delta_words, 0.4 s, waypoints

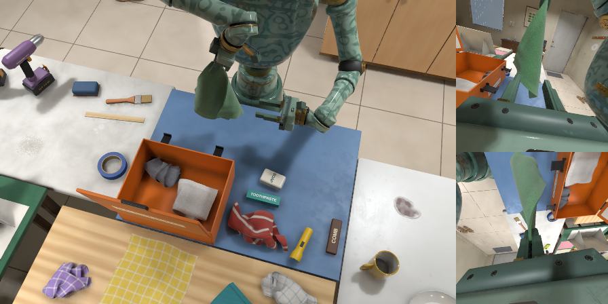R -63 967 818, -42 91 6, -12 0 -99, 3. L 90 1131 780, -97 4 26, 26 1 97, 45. Base. Camera 1368, -2 88 48, 100 2 0

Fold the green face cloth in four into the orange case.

R left 1 near 4 ccw 15 close 3 L left 1 away 1 cw 2 B500500500
